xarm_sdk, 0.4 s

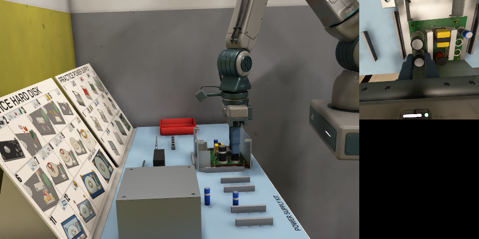R 418 175 64, 0 0 -100, 18 -98 0, 20. Base. Camera 422 1097 369, 15 -96 -24, -99 -14 -3
arm.set_servo_cartesian([418.3, 174.6, 64.4, 179.9, 0.1, 10.3])
arm.set_gripper_position(157)
base.move(0.0, 0.0, 0.0)

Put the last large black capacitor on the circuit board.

arm.set_servo_cartesian([417.6, 174.0, 64.3, 179.9, 0.1, 10.3])
arm.set_gripper_position(273)
